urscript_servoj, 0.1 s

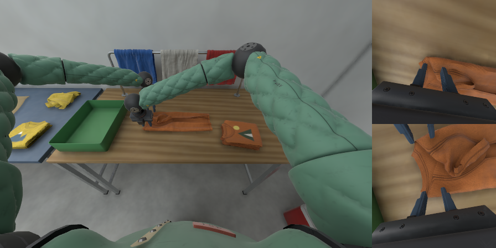R joints 96 2 -111 99 -104 71 101, 667 242 48, 26 0 -97, 0 -100 1, 35. L joints 101 41 -120 95 -77 72 49, 799 242 50, -14 0 -99, 0 -100 0, 34. Torso joints 644. Base. Head 0 46. Camera 146 5 603, 69 0 -73, 0 -100 0
servoj([1.6740, 0.0365, -1.9347, 1.7333, -1.8100, 1.2416, 1.7630]) # right
rq_move(174) # right
servoj([1.7602, 0.7154, -2.0876, 1.6608, -1.3491, 1.2531, 0.8494]) # left
rq_move(177) # left
set_torso([0.644])
set_base([0.000, 0.000, 0.0000])
set_head([-0.0002, 0.8026])

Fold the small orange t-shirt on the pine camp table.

servoj([1.6692, 0.0360, -1.9378, 1.7314, -1.8150, 1.2386, 1.7635]) # right
servoj([1.7540, 0.7144, -2.0883, 1.6579, -1.3525, 1.2487, 0.8488]) # left
